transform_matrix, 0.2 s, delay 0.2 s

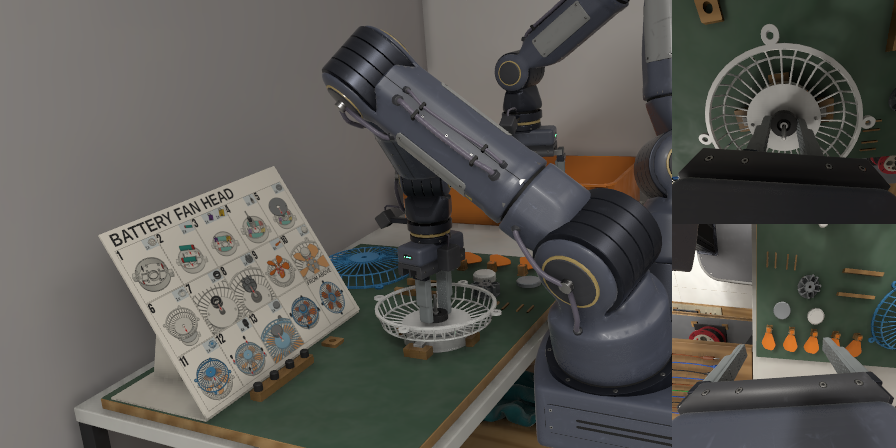R 351 -321 184, 0 0 -100, 98 20 0, 110. L 396 -30 67, 1 0 -100, -21 -98 -1, 36. Base. Camera -223 1109 590, 55 -79 -27, -83 -54 -11
right matrix: -0.195 0.981 0.000 0.351 0.981 0.195 0.002 -0.321 0.002 0.001 -1.000 0.184; gripper: 0.110
left matrix: 0.978 -0.208 0.011 0.396 -0.208 -0.978 0.005 -0.030 0.010 -0.007 -1.000 0.067; gripper: 0.036
base: 0.000 0.000 0.000

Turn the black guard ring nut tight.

right matrix: -0.196 0.981 0.001 0.351 0.981 0.196 0.002 -0.321 0.002 0.001 -1.000 0.184
left matrix: 0.655 -0.755 0.012 0.396 -0.755 -0.655 -0.002 -0.030 0.010 -0.008 -1.000 0.068; gripper: 0.034
